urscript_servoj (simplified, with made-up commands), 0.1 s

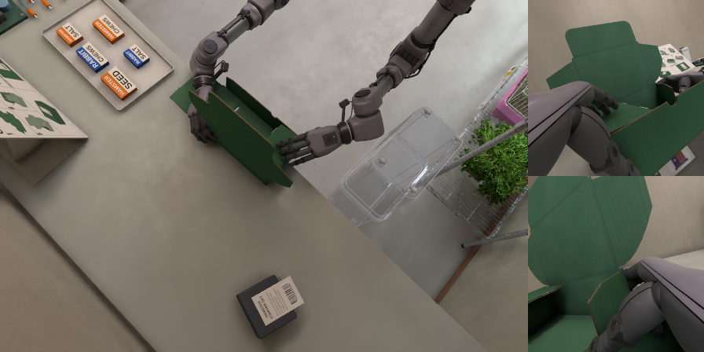R joints 16 -1 79 75 -46 -21, 608 -49 879, 18 89 -43, 93 0 38, 81, tips 24 -16 122, 23 80 125, 5 80 125, -14 87 122, -25 30 73. L joints -6 1 119 44 -51 -22, 505 143 918, 39 -49 -78, -80 24 -55, 92, tips 15 7 124, 25 -100 125, 5 -101 125, -16 -105 121, -39 -98 105. Torso joints 477. Base. Camera 975 252 1961, -31 -10 -95, -64 76 13
right: servoj([0.2749, -0.0213, 1.3735, 1.3129, -0.8096, -0.3700])
right: rq_move(39)
right: set_thumb([0.024, -0.016, 0.122])
right: set_index([0.023, 0.080, 0.125])
right: set_middle([0.005, 0.080, 0.125])
right: set_ring([-0.014, 0.087, 0.122])
right: set_little([-0.025, 0.030, 0.073])
left: servoj([-0.1035, 0.0238, 2.0713, 0.7602, -0.8957, -0.3891])
left: rq_move(10)
left: set_thumb([0.015, 0.007, 0.124])
left: set_index([0.025, -0.100, 0.125])
left: set_middle([0.005, -0.101, 0.125])
left: set_ring([-0.016, -0.105, 0.121])
left: set_little([-0.039, -0.098, 0.105])
set_torso([0.477])
set_base([0.000, 0.000, 0.0000])

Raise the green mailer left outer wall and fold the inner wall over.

right: servoj([0.2722, -0.0177, 1.3654, 1.3409, -0.8057, -0.3904])
right: rq_move(34)
right: set_thumb([0.024, -0.018, 0.121])
right: set_middle([0.005, 0.082, 0.125])
right: set_ring([-0.014, 0.089, 0.122])
right: set_little([-0.025, 0.030, 0.074])
left: servoj([-0.1017, 0.0206, 2.0494, 0.7403, -0.9338, -0.3525])
left: rq_move(19)
left: set_middle([0.005, -0.095, 0.125])
left: set_ring([-0.014, -0.082, 0.123])
set_torso([0.475])
set_base([0.000, 0.000, -0.0001])
